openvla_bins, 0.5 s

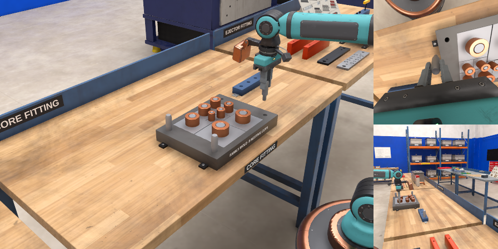R 288 -145 1434, 3 85 52, -67 40 -63, 21. Camera 1619, -2 -86 -51

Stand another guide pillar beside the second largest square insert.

127 156 111 128 128 128 0
